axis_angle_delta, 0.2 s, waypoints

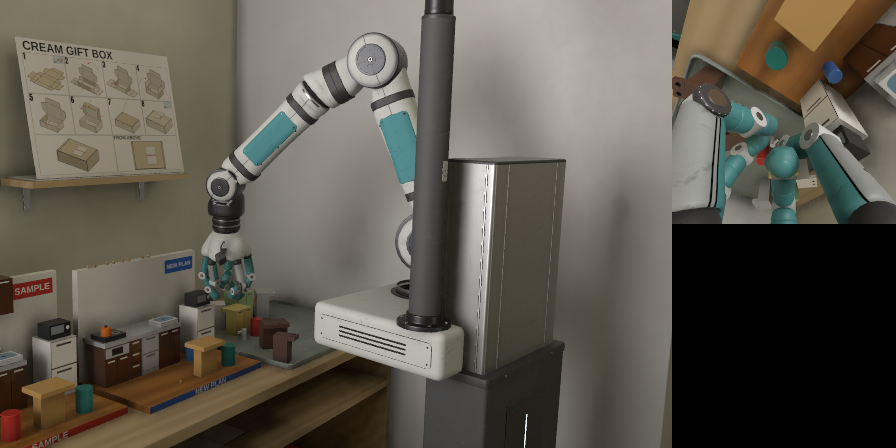R 488 153 159, 10 -10 -99, 98 -16 11, 30, tips 0 -23 133, -13 4 121, 15 20 147, 12 -17 93, -23 -8 147. Base. Camera -687 1110 534, 66 -74 -14, -74 -67 3

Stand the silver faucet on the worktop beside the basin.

position: 2.4 -5.1 -1.7; rotation: -0.10 0.01 -0.99 5.5; gripper: 2.9; thumb: 0.0 0.0 0.0; index: -0.2 0.1 -0.2; middle: 0.0 0.0 0.0; ring: 0.0 0.0 0.1; little: 0.0 0.0 0.1
base: 0.0 0.0 0.0
